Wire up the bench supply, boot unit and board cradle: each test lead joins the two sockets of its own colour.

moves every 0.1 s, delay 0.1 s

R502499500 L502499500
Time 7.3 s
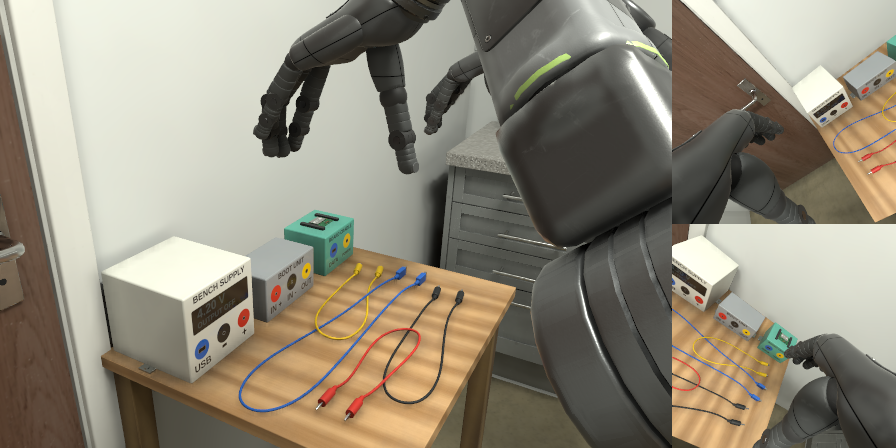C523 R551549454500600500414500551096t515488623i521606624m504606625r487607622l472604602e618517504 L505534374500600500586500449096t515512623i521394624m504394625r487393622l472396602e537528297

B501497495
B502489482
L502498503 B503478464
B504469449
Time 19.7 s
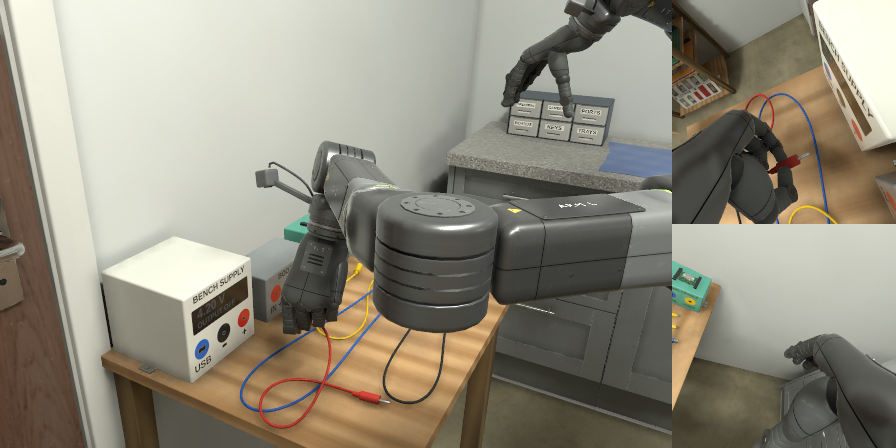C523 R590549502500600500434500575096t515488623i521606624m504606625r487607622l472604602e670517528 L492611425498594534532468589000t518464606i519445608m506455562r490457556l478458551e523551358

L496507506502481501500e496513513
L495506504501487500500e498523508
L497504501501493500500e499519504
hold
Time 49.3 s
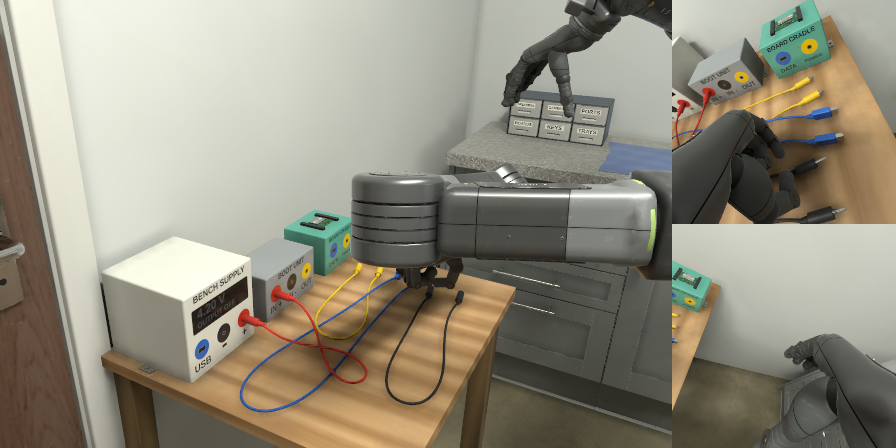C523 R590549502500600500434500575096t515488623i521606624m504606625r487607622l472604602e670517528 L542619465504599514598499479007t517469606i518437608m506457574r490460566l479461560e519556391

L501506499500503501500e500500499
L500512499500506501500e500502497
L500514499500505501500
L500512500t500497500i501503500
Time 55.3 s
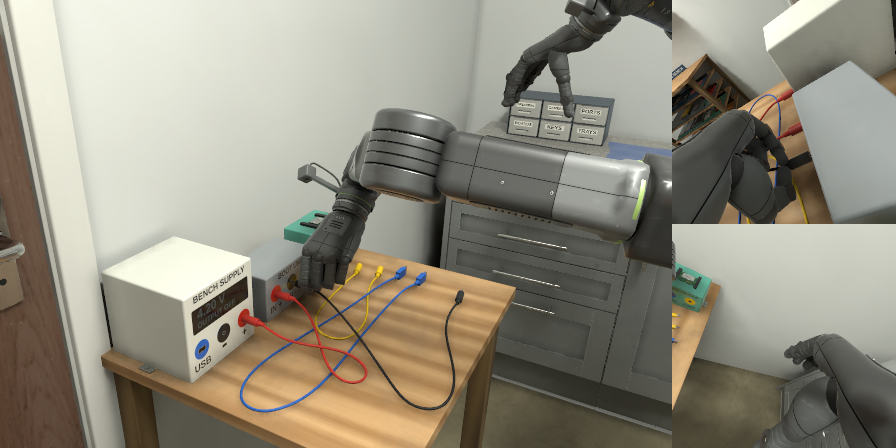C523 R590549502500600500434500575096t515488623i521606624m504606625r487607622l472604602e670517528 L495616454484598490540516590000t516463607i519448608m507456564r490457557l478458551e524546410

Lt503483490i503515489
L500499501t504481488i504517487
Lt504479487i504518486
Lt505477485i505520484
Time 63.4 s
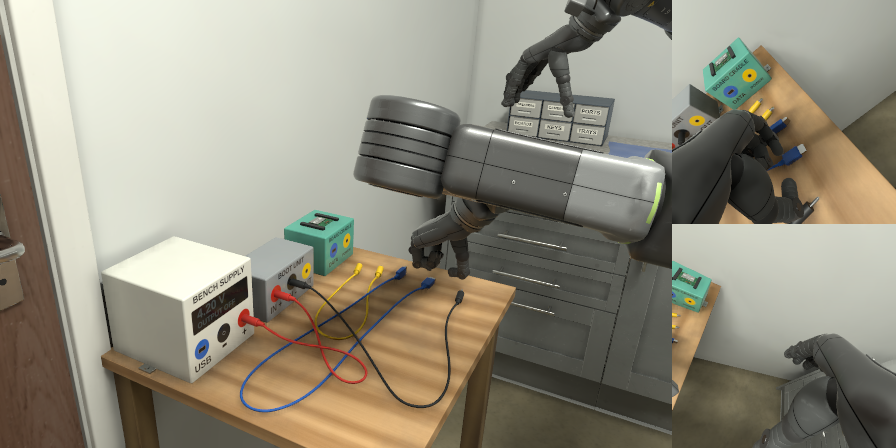C523 R590549502500600500434500575096t515488623i521606624m504606625r487607622l472604602e670517528 L548618474508600505580496441017t517477607i517433608m507456574r490460566l479460559e521540397

L489503505506503500500t500494497i501507497m500500498r500500498l500500499
L493502503t500500499i500501500m499500500r499500500l500501500
Lt500495499i500504499m500500498r500500499l500500499
Lt500501502i499496502m500500501r500500501l500500501
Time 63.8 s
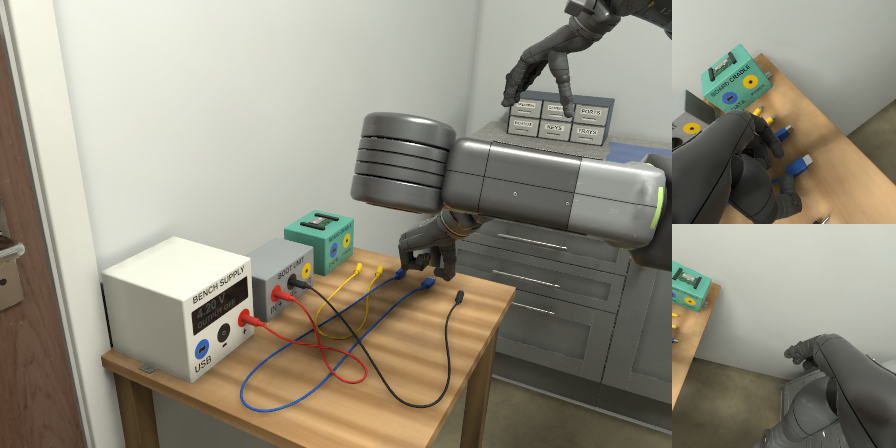C523 R590549502500600500434500575096t515488623i521606624m504606625r487607622l472604602e670517528 L544619476508599511578500438011t517473605i518437607m506456573r490460565l479461559e520543393

hold
L502500499500499500500
L502506499501494500500
L503512499501490500500
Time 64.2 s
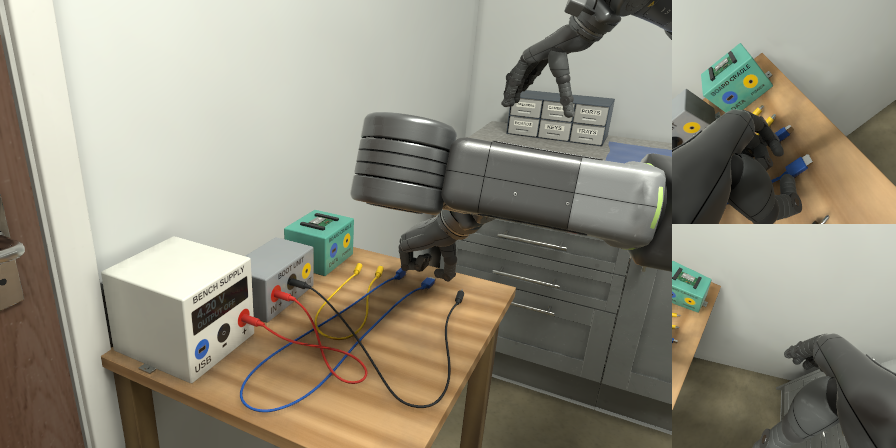C523 R590549502500600500434500575096t515488623i521606624m504606625r487607622l472604602e670517528 L544620476508599511579500439013t517473607i517434608m506456574r490460566l479461559e520543393

L502513499
L502512500500497500500t500497500i500503500
L501508500t501495500i501505500
L501505499i501505500
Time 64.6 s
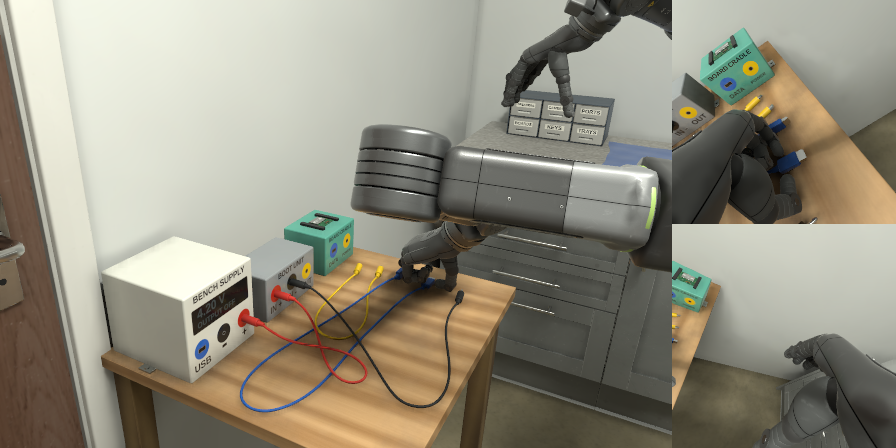C523 R590549502500600500434500575096t515488623i521606624m504606625r487607622l472604602e670517528 L545625476508599512584500446012t517472607i517435608m506456574r490460566l479461559e520547396

Li501505500
Lt500498500i501505500
Li500505500
Lt500499498i500503498
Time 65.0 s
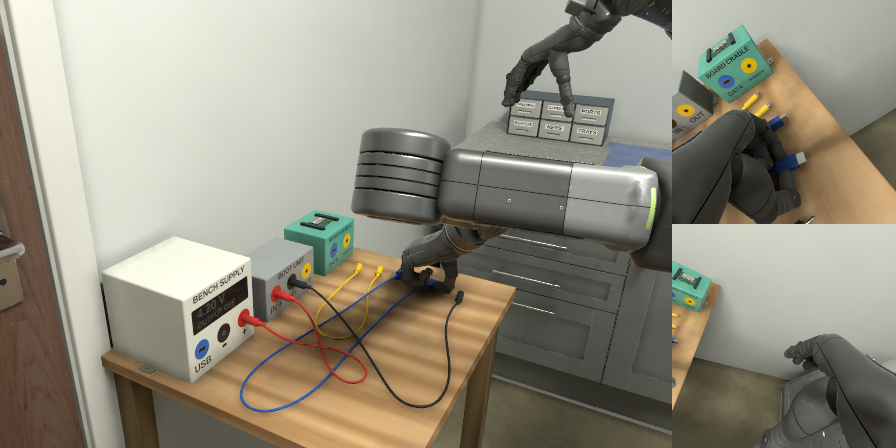C523 R590549502500600500434500575096t515488623i521606624m504606625r487607622l472604602e670517528 L545626476507599512584500446005t518469607i519440608m506456574r490460566l479461559e520548397

Lt501490494i502510493m500500497r500500498l500500498
Lt502482490i504516489r500500497
Lt502481490i504518488m500500497l501500497
Lt501479489i504520488m500500497r500500497
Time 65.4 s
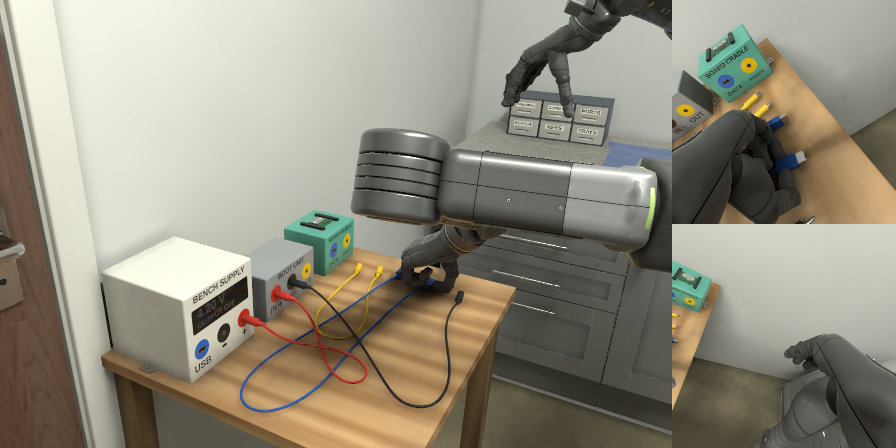C523 R590549502500600500434500575096t515488623i521606624m504606625r487607622l472604602e670517528 L545626476507599512584500446004t519468606i518441607m507456572r490460564l478461558e520548397

Li504520487m500500497r500500497l501499498
Lm500500497l501500498
L501495500t501479487m500500497r500500497l500500498e501494502
L501488500
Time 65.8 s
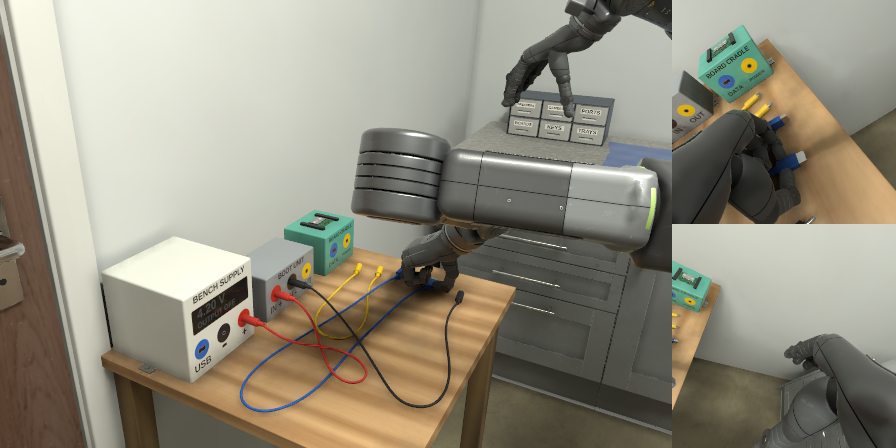C523 R590549502500600500434500575096t515488623i521606624m504606625r487607622l472604602e670517528 L545626476507599512584500446004t519467607i519441608m507456568r490460561l479460555e520548397

L500478499500498500500i504521486m500500497r500500497l500500498
L497469495500494500500
L490467487500487500500m500500497r500499498l500499498
L480472475500480500500e500486479
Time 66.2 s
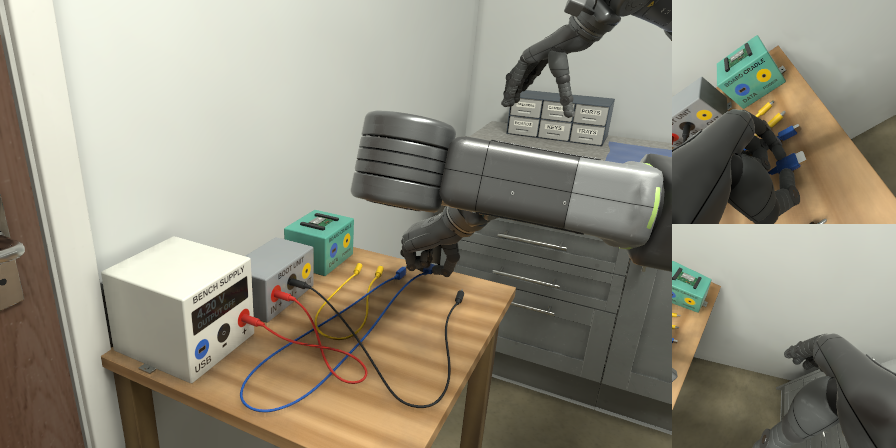C523 R590549502500600500434500575096t515488623i521606624m504606625r487607622l472604602e670517528 L544616475507599513587500451004t518467607i518441609m507456565r491460558l479460553e521543395

L471479465500473500500e500491475
L466486459500468500500i505521485m500499499r499499499l500499499e499495471
L465492458499466500500e500501477
L465495459499464500500e500500479
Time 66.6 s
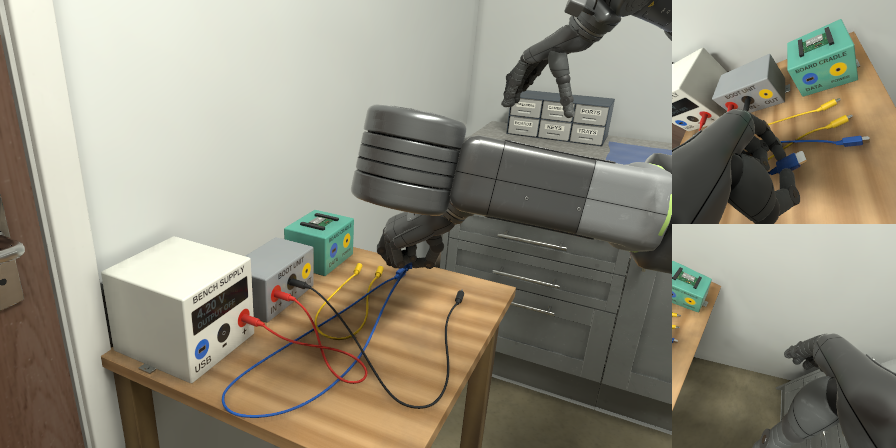C523 R590549502500600500434500575096t515488623i521606624m504606625r487607622l472604602e670518528 L531609460502599515599500489004t519467607i518441609m507456563r490459557l478459552e520539385

L468498462499464500500r500498499
L469497463499464500500
L470499463499464500500
L469499464500465500500
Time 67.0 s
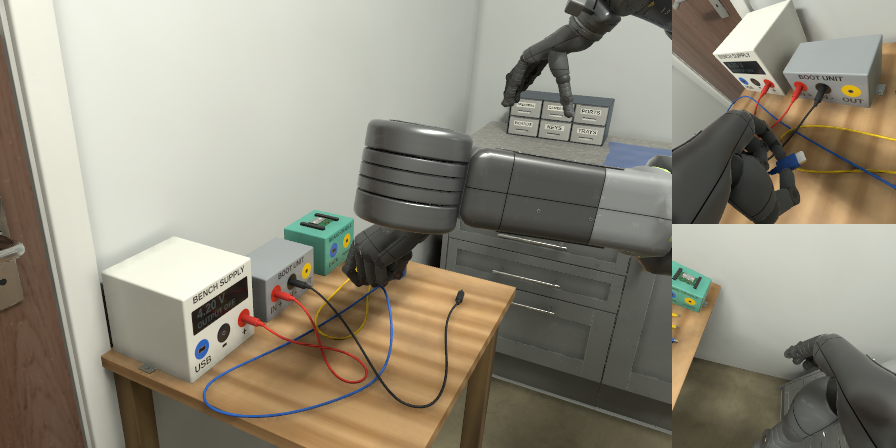C523 R590549502500600500434500575096t515488623i521606624m504606625r487607622l472604602e670517528 L517608444495599513592499540004t519467607i518441609m507455563r490457556l478459551e520540377

L469500464500464500500e501503487
L469499464499464500500e501503489
L469498464499465501500e501504490
L467499462499465501500e502504487
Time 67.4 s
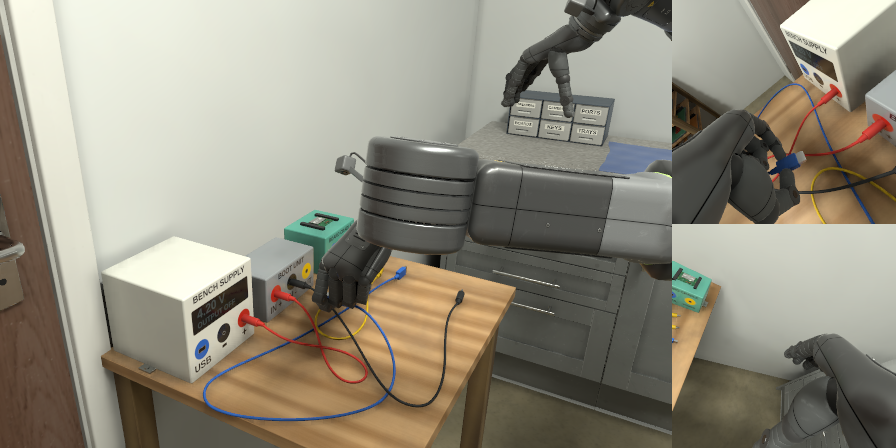C523 R590549502500600500434500575096t515488623i521606624m504606625r487607622l472604602e670518528 L503608429490599509560499580004t519467607i518441609m507455563r490457556l478459551e521542371

L465499460500466500500
L465499460500468500500
L467503464499473500500
L469506472499478501500
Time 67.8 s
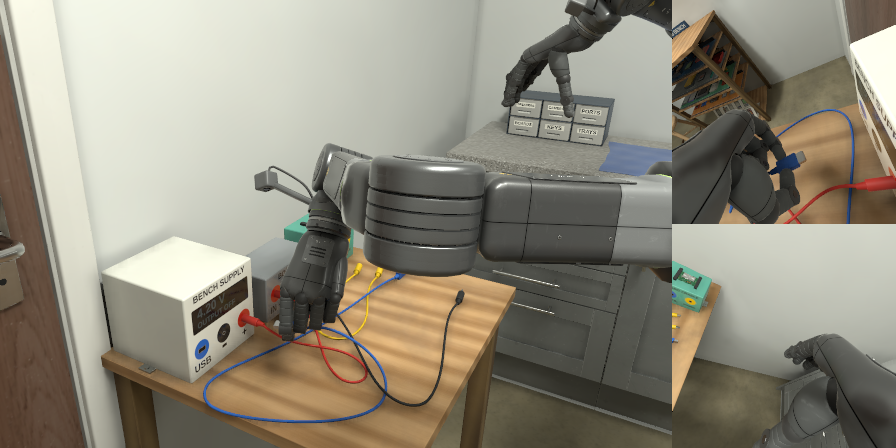C523 R590549502500600500434500575096t515488623i521606624m504606625r487607622l472604602e670517528 L488608412487599503516499599004t519467607i518441609m507455563r490457556l478459551e522545365

L475511484500485501500
L483515496500491501500
L490513502500496501500
L497507502
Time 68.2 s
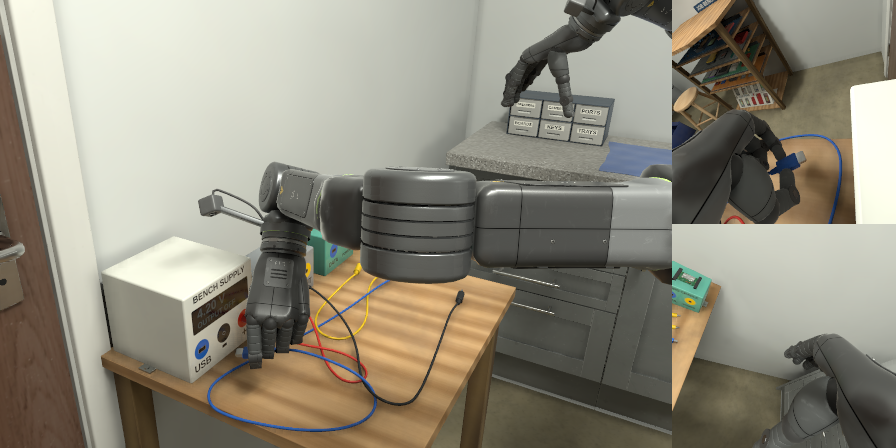C523 R590549502500600500434500575096t515488623i521606624m504606625r487607622l472604602e670517528 L478614407486599500496500600004t519467607i518441609m507455563r490457556l478459551e521547367

L500500500500500500500
hold
hold
hold
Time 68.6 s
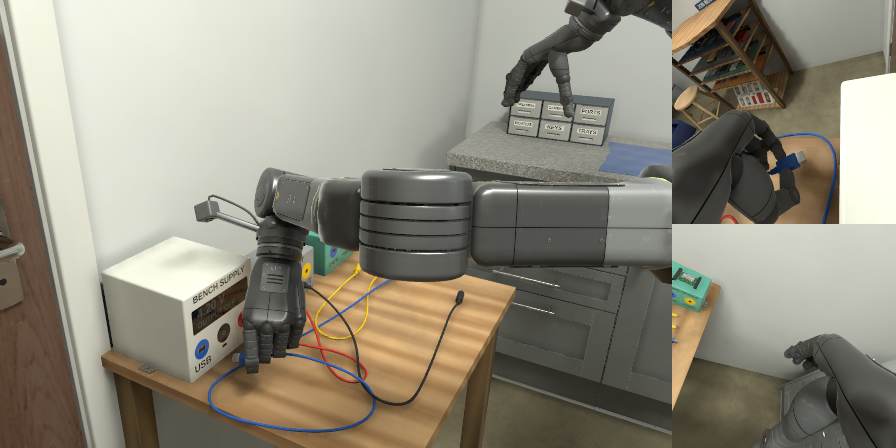C523 R590549502500600500434500575096t515488623i521606624m504606625r487607622l472604602e671517528 L477615407486599500496500600004t519467607i518441609m507455563r490457556l478459551e521548368

L496499500499507500500e500495501
L491500500498513500500
L490500500498516501500
L491500500498516501500
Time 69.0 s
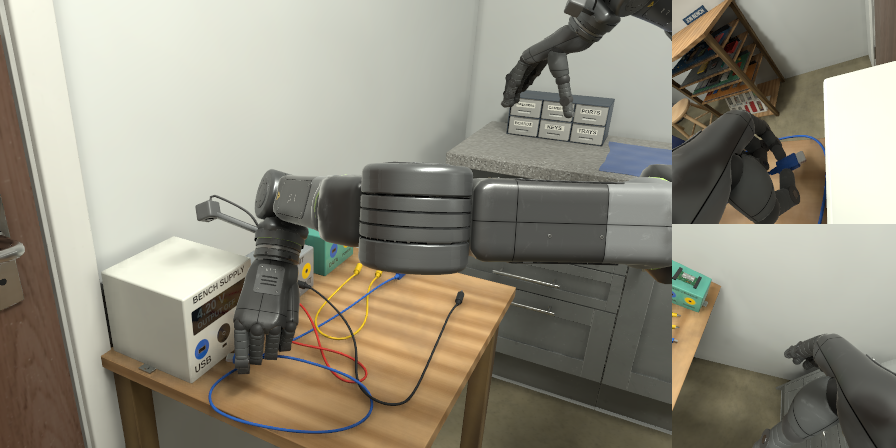C523 R590549502500600500434500576096t515488623i521606624m504606625r487607622l472604602e670517528 L475615407486599499508502600004t519467607i518441609m507455563r490457556l478459551e521547368

L492500500498517501500
L493499500498517501500t501480488i505521484
L493499501497516501500
L492499502497516501500
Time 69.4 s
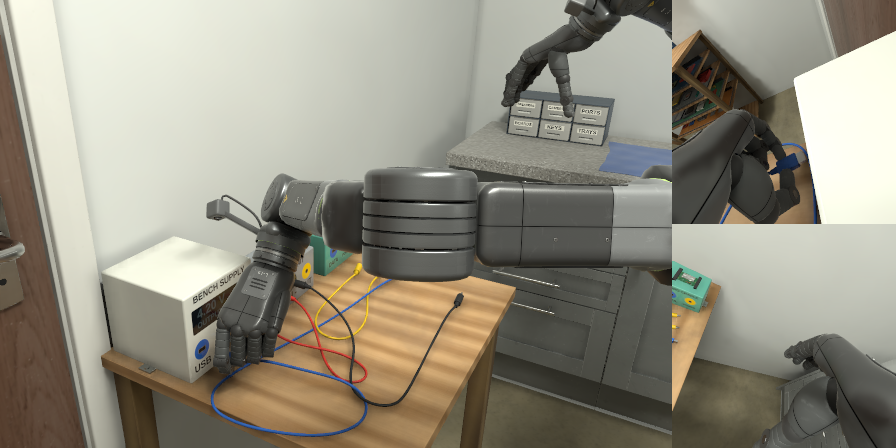C523 R590549502500600500434500575096t515488623i521606624m504606625r487607622l472604602e670517528 L471616407485599500531505595004t519467607i518441609m507455563r490457556l478459551e521547366

L490499504498513501500
L490499505499509501500
L494498504500505501500
L499498501
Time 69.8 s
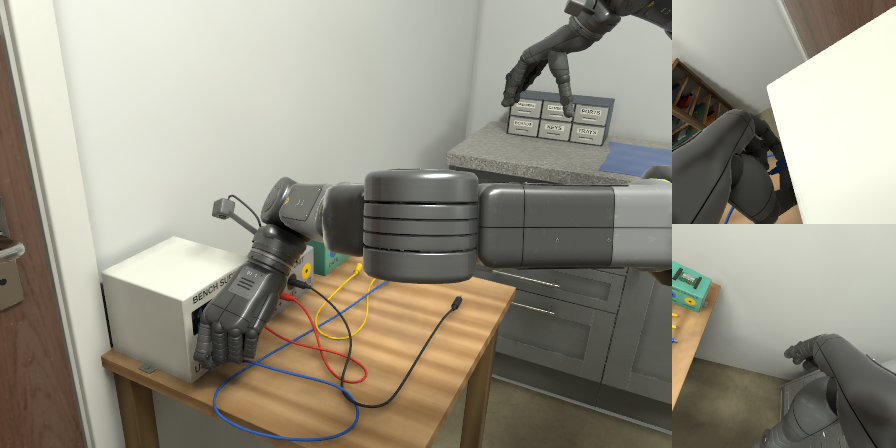C523 R590549502500600500434500575096t515488623i521606624m504606625r487607622l472604602e670517528 L467616409484599500547508588004t519467607i518441609m507455563r490457556l478459551e521547365

hold
L501498500500500500500
hold
hold
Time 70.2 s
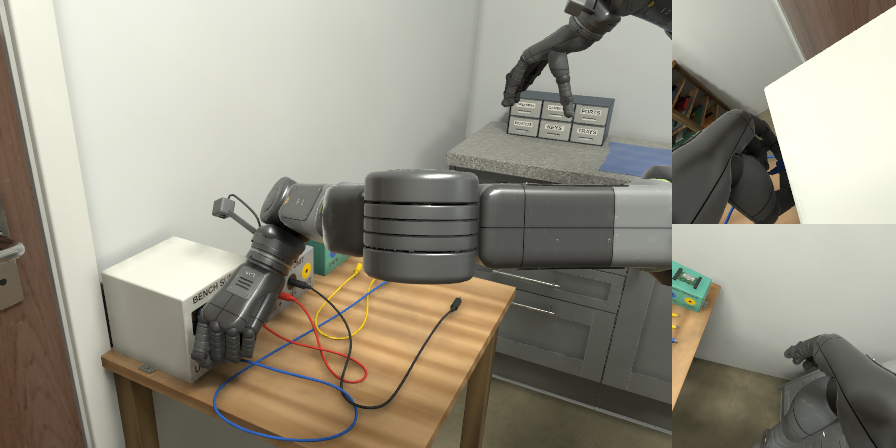C523 R590549502500600500434500575096t515488623i521606624m504606625r487607622l472604602e670517528 L466616409484599500547508588004t519467607i518441609m507455563r490457556l478459551e521547365

L500499501
L499499501
L498499501
L498499501
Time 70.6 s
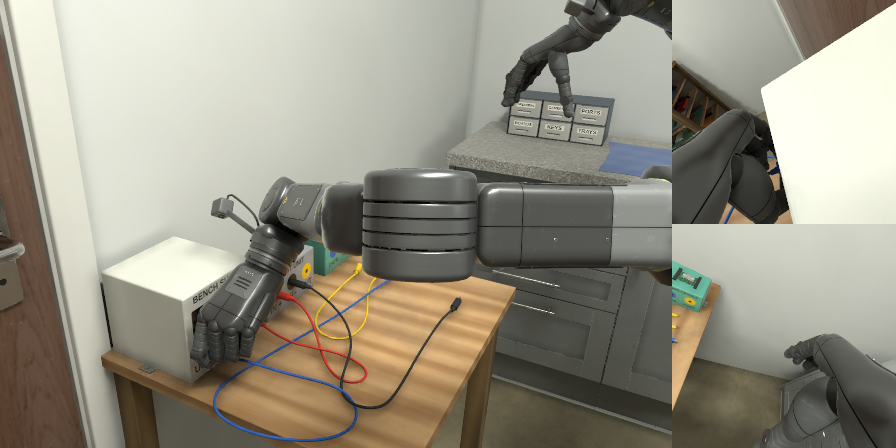C523 R590549502500600500434500575096t515488623i521606624m504606625r487607622l472604602e670517528 L466616409484599500547508588004t519467607i518441609m507455563r490457556l478459551e521547366

L498498502
L498498502
L497498503
L496498503
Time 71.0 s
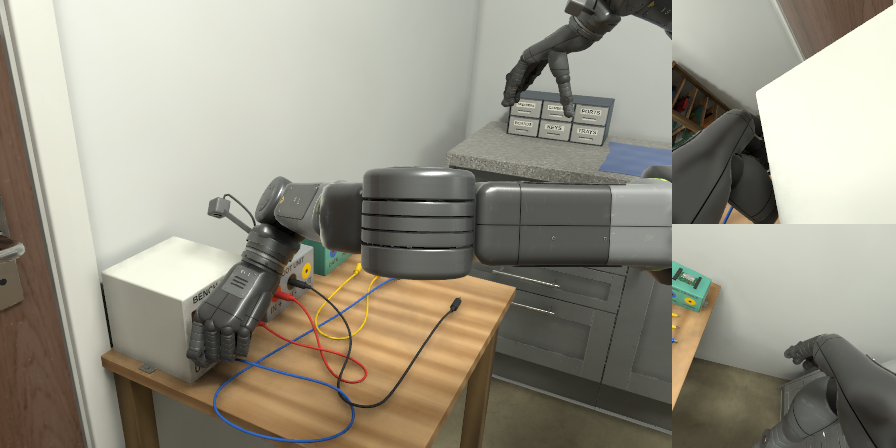C523 R590549502500600500434500575096t515488623i521606624m504606625r487607622l472604602e670517528 L464616410484599500547508588004t518467607i518441609m507455563r490457556l478459551e521547367

hold
hold
hold
hold
L498499504t504475483i506526478
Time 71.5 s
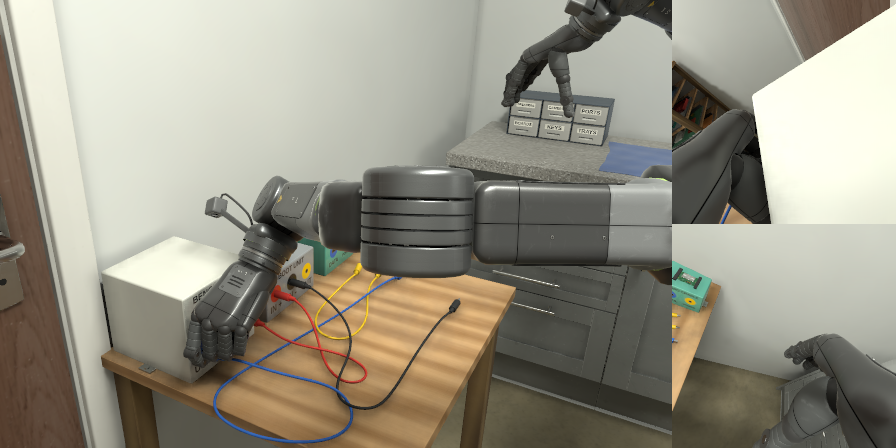C523 R590549502500600500434500575096t515488623i521606624m504606625r487607622l472604602e670517528 L464616410484599500547508588004t516467607i518441609m507455563r490457556l478459551e521547368

L496499506t505473481i507527476
L495498507
L495498507
L496498505
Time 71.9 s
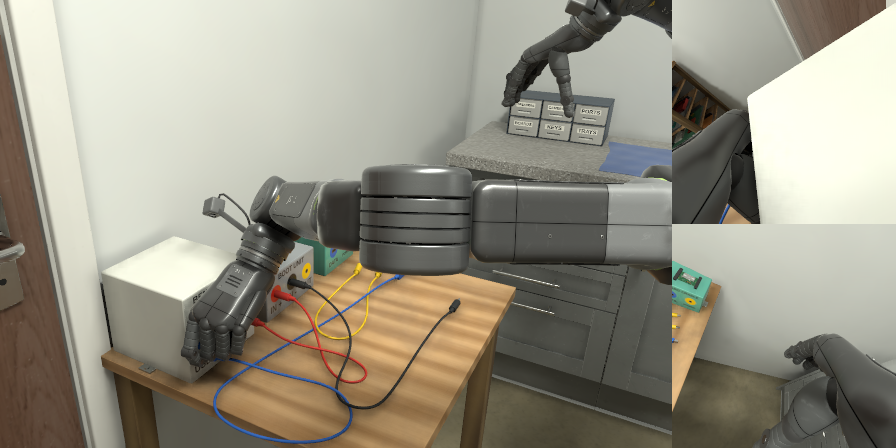C523 R590549502500600500434500575096t515488623i521606624m504606625r487607622l472604602e670517528 L462616411484599500547508588004t515466606i518440609m507455563r490457556l478459551e520548369

L498498503500501500500t505479488i505523483
L499498502t502492496i502509495
L501498501t500501500i500499500e500495501
L503498500t500502500e500496500
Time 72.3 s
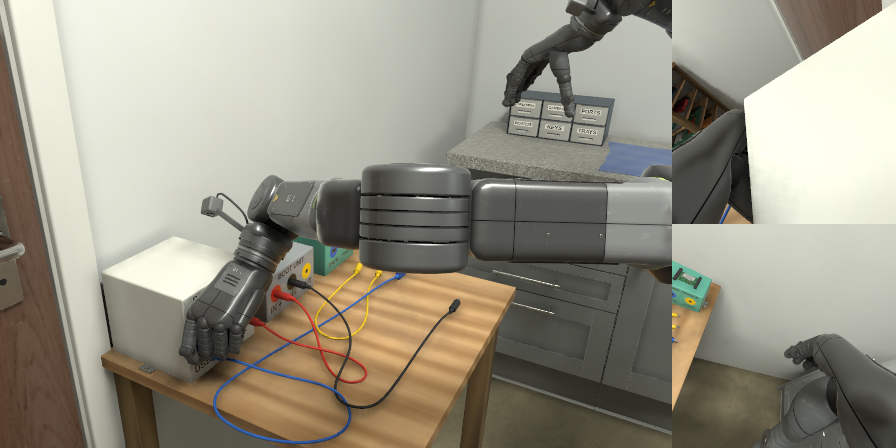C523 R591549502500600500434500575096t515488623i521606624m504606625r487607622l472604602e670517528 L462616411485599500547508588004t515466607i518440609m507455563r490457556l478459551e520548370

L505498499t500503500i500498500
Lt500503500i500498500
Lt500504500i499495499m500500502r500501501l500501501
Lt501502500m500501506r500501502l500501504
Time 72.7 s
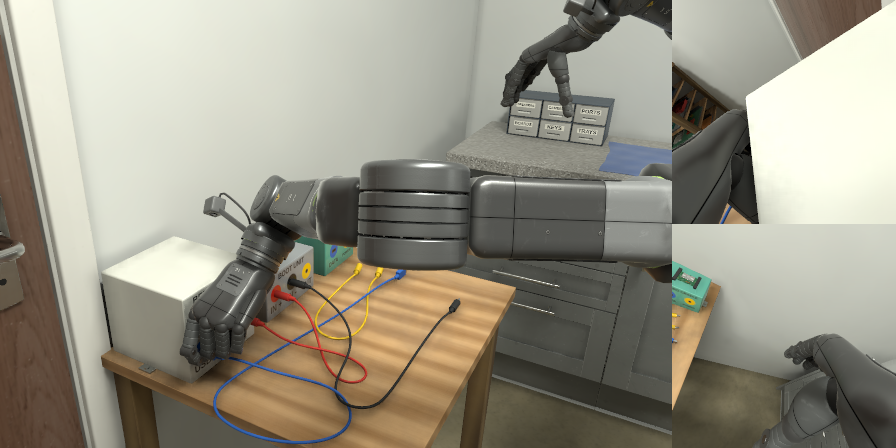C523 R590549502500600500434500576096t515488623i521606624m504606625r487607622l472604602e670517528 L463616411485599500548508588007t515469607i518438609m507455563r490457556l478459551e521547369

Lt502501500i499498499r500502506l500501503
Li500500499m500500506r500501504l501501506
Lt502500500m500500506r500503504
L503494499i500501500r500502503l501501504
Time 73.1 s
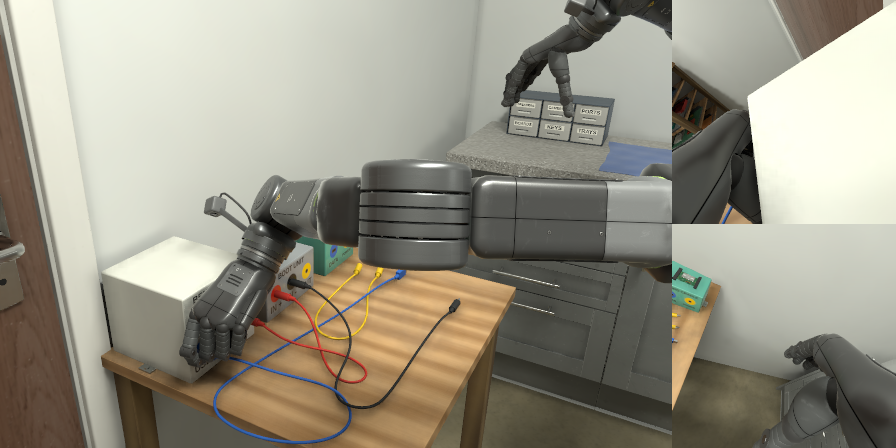C523 R590549502500600500434500575096t515488623i521606624m504606625r487607622l472604602e670517528 L463616411485599500547508588011t516471607i517434608m507456569r490459561l478460555e521547369

L506485498r500501503l500500502
L511477496500501500500m500500502
L518472492500504500500l500500501
L528473493501508500500t500499499i500502499r500499502
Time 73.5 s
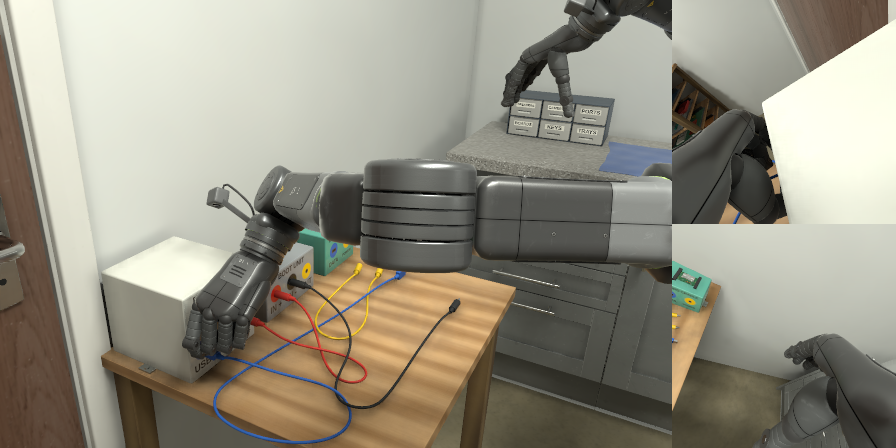C523 R590549502500600500434500575096t515488623i521606624m504606625r487607622l472604602e670517528 L465612410485599500548508587011t517471607i517435608m507456574r490461564l478461559e521545366

L539479500501514499500t500495498i501506498m500500498r500499500l501500499
L548487511501520499500t500498499i500503499m499500500r500499501l501500500
L552496523501524499500t501494498i501505498m500500498r500499499l500500498e504501486
L555502531501528499500t500501501i500498501m500500501r500500501l500500501e502500493
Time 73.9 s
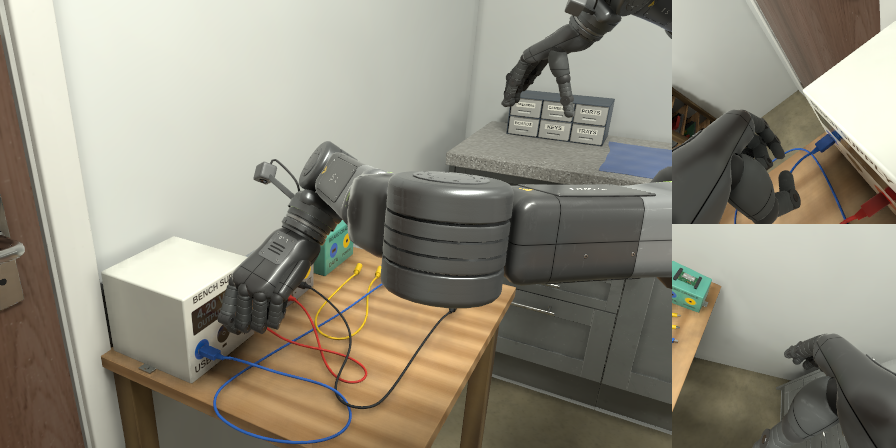C523 R590549502500600500434500575096t515488623i521606624m504606625r487607622l472604602e670517528 L480603410485599504564506577006t517468605i518439607m506456573r490460565l479461559e525545354

L555505533501532498500m500500501e500500497
L555506533501534497500e500501499
L554505533501535497500e498500502
L554505533501535498500e497499507
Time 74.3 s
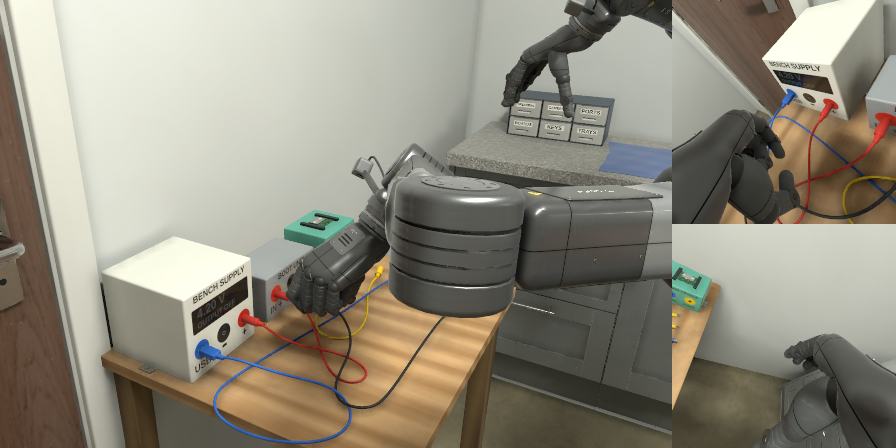C523 R590549502500600500434500575096t515488623i521606624m504606625r487607622l472604602e670517528 L502605424491599511591504542007t517469606i518437608m506457574r490460566l479461560e526545352

L554505534501534498500e495497511
L555505534501534497500e494495518
L554505534500532498500e493492525
L552504532500528498500e492491532
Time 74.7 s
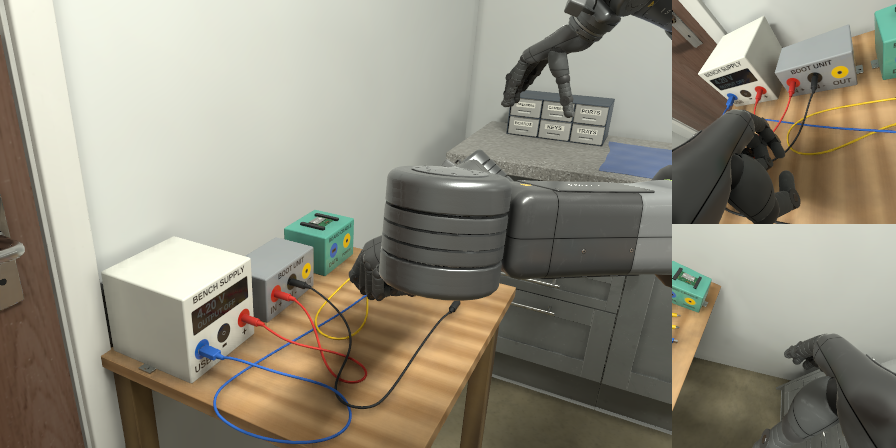C523 R590549502500600500434500575096t515488623i521606624m504606625r487607622l472604602e670517528 L525607438500599514600501495007t517469606i518437608m506457574r490460566l479461560e524544357

L547505529500523499500e492491537
L541508526501519499500
L534513521501514500500
L523518514500509500500
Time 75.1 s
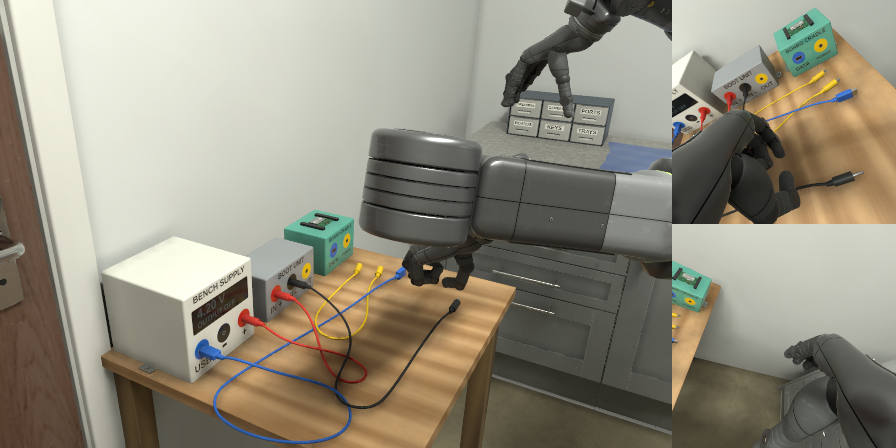C523 R590549502500600500434500575096t515488623i521606624m504606625r487607622l472604602e670518528 L544610450506599512592500460007t517469606i518437608m506457574r490460566l479461560e521541372

L513521507500506500500
L504517502
L501508500
hold
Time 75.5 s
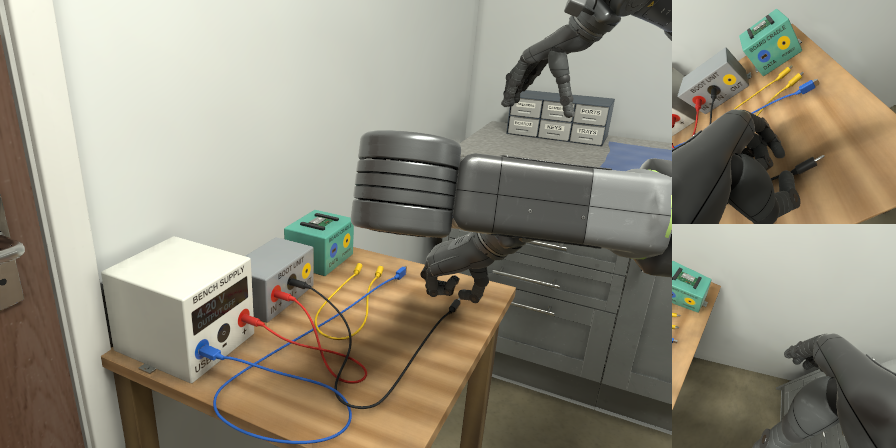C523 R590549502500600500434500575096t515488623i521606624m504606625r487607622l472604602e670518528 L551618454507599512588500452007t517469606i518437608m506457574r490460566l479461560e520544381

hold
L501506499
L500513498
L500515498e499506503
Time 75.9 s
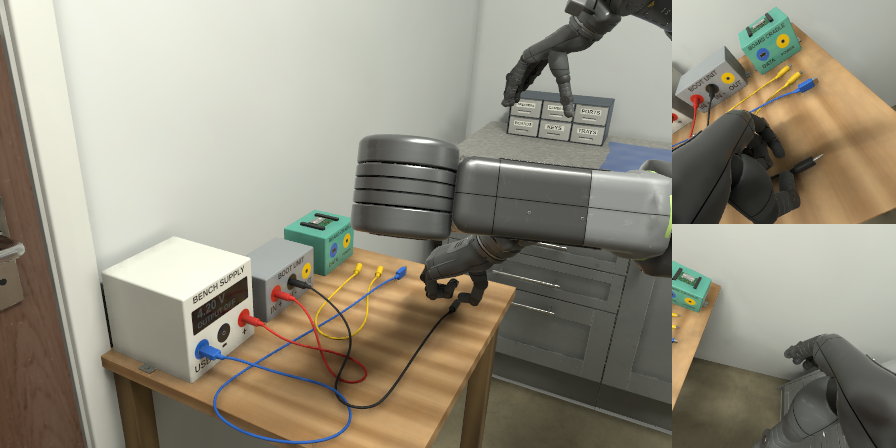C523 R590549502500600500434500575096t515488623i521606624m504606625r487607622l472604602e670518528 L551620454507599512588500452007t517469606i518437608m506457574r490460566l479461560e519545381

L501512499t500498500i500503500
L502508500t500495500i500505500
L501505500
Li500505500
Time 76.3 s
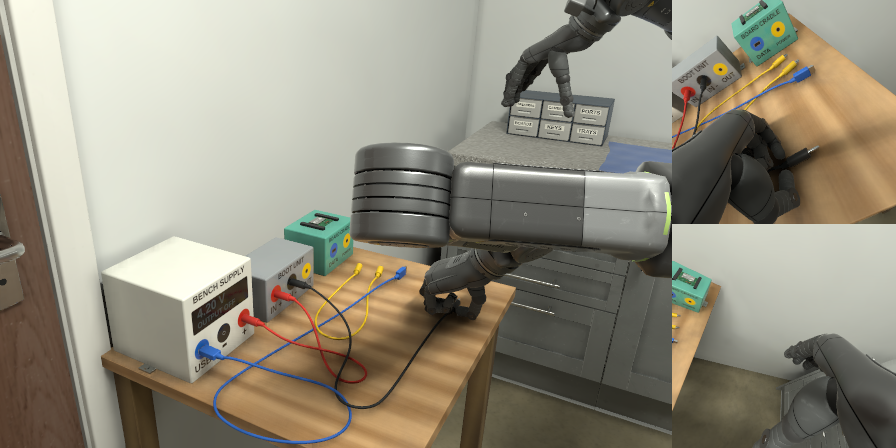C523 R590549502500600500434500575096t515488623i521606624m504606625r487607622l472604602e670517528 L551625453507599512588500452005t517468606i518439608m506457574r490460566l479461560e519548382

Li501505500
Lt500499500
Lt500498500i501505500
Lt500499499i500503499
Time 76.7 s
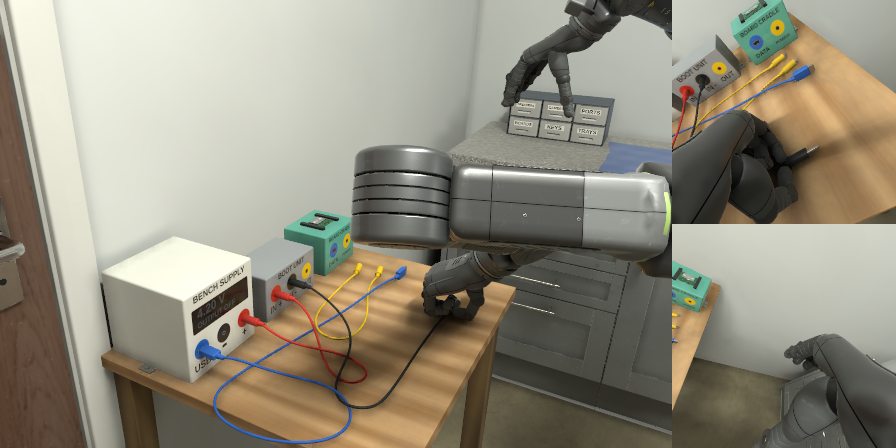C523 R590549502500600500434500575096t515488623i521606624m504606625r487607622l472604602e670517528 L550626453507599512588500452000t517464606i519444608m506457574r490460566l479461560e519548382

Lt502490494i502510493m500500497r500500498l500500498
L501498500t503482488i504516487r500500497
L501492500t503479486i505520485m500500497l501500497
L501483500500499500500t503481489i504517489m500500497r500500497l501499497
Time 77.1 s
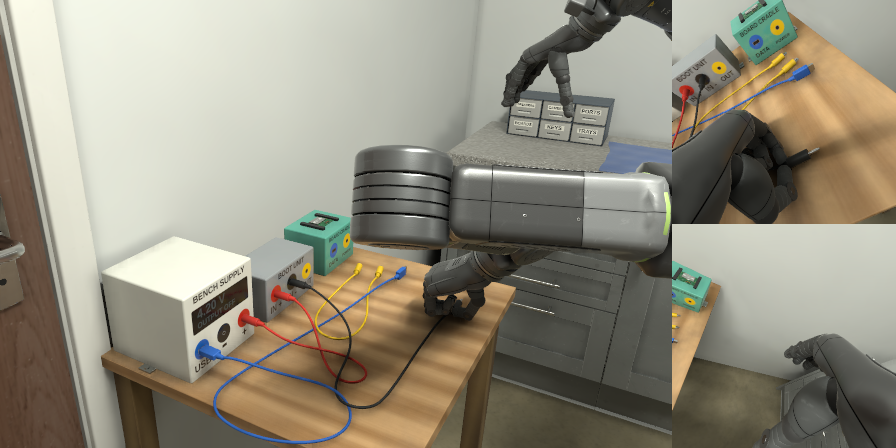C523 R590549502500600500434500575096t515488623i521606624m504606625r487607622l472604602e670517528 L551626453507599512588500452000t518462605i519447606m506457572r490460564l479461558e519548382

L500475498500496500500t502486492i503513493m500500497r500500497
L496469496500492500500i503513492m500500497l500500498e502482493
L485469489500484500500t502485491i503514491m500500497r500500497l500500498e502482485
L475472481500477500500m500500497l500500498
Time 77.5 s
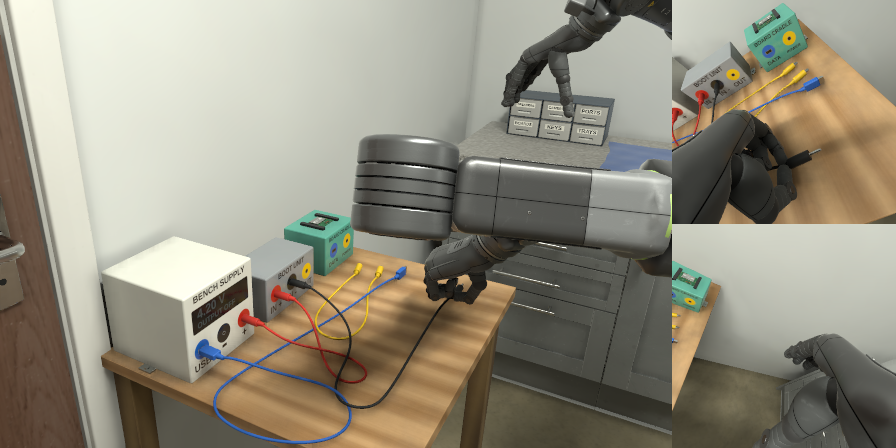C523 R590549502500600500434500575096t515488623i521606624m504606625r487607622l472604602e670517528 L550617453506599513590500457000t518462606i519448607m506456569r490460561l479460555e520544380

L467480474500472501500t502483490i503515490m500500497r500499497l500499498
L463487471500468502500t503481488i504517488m500500497l500499498
L463493472500467502500t503479487i504519487l500499498e502501484
L464496473499466502500t504478485i505520485m500499498r499499498e502500491
